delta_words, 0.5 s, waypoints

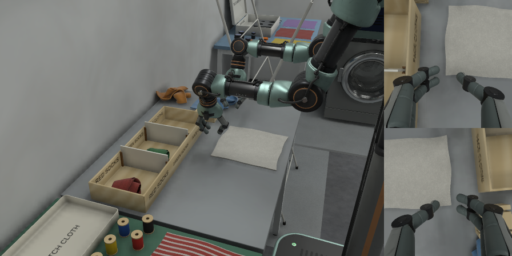R 157 683 1391, -15 93 -35, -92 0 39, 30, tips 0 -24 145, 12 23 146, -12 23 146. L 70 684 1183, 14 93 35, 92 0 -38, 30, tips 0 24 145, 12 -23 146, -12 -23 146. Base. Camera 800, -1 50 87, 100 1 0

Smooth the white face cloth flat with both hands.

R down 13 near 2 tipaway 1 close 5t500504499i500497499m500497499 L right 2 down 13 away 3 tipnear 1 open 1t500500500i500500501m500500501 B500500500
